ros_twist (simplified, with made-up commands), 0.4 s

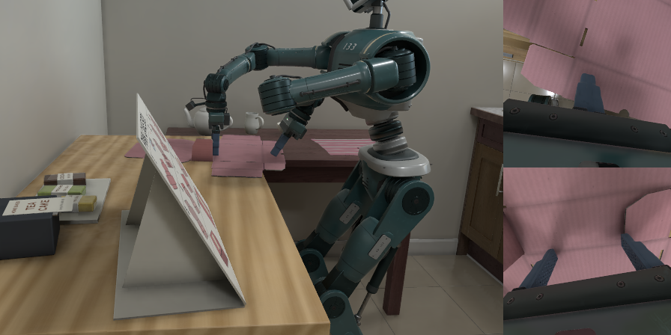R 489 -122 22, 1 -2 -100, -1 -100 2, 100. L 304 -25 32, 51 -2 -86, 0 -100 2, 0. Base. Camera 552 1415 405, -12 -95 -28, -99 11 3

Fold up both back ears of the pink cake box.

right_twist: {linear: {x: -0.001, y: 0.001, z: -0.029}, angular: {x: 0.00, y: 0.00, z: 0.00}}
right_gripper: {position: 0.100}
left_twist: {linear: {x: 0.051, y: 0.000, z: -0.095}, angular: {x: 0.03, y: -0.16, z: -0.01}}
left_gripper: {position: 0.000}
cmd_vel: {linear: {x: 0.000, y: 0.000}, angular: {z: 0.000}}
